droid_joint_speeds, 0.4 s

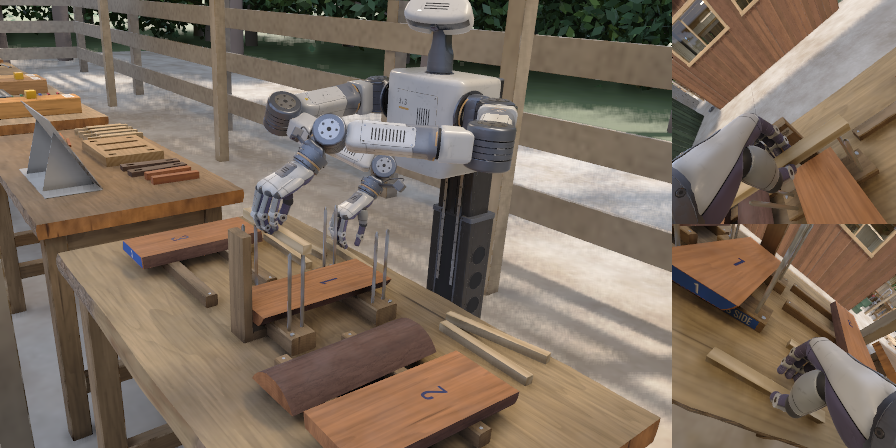R joints 86 5 -121 129 -144 97 -41, 351 16 53, 6 5 -100, 100 -8 5, 27, tips 15 26 125, 21 68 126, 4 68 126, -12 68 122, -27 71 109. L joints 92 41 -90 84 -117 58 -132, 709 194 236, 10 -6 -99, -99 6 -11, 15, tips 15 -31 124, 21 -61 125, 4 -61 124, -13 -60 122, -28 -59 109. Torso joints 756. Base. Camera 1320 1212 688, -57 -74 -35, -80 60 3

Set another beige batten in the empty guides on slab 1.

[-0.03, 0.00, -0.04, -0.03, -0.04, -0.03, 0.00, 0.72, 0.000, 0.000, 0.000, 0.000, 0.000, 0.000, 0.000, 0.000, 0.000, 0.000, 0.000, 0.000, 0.000, 0.000, 0.000, -0.04, -0.05, -0.02, -0.01, -0.07, -0.02, 0.08, 1.00, 0.000, 0.000, 0.000, 0.000, 0.000, 0.000, 0.000, 0.000, 0.000, 0.000, 0.000, 0.000, 0.000, 0.000, 0.000, 0.000, 0.000, 0.000, 0.000]
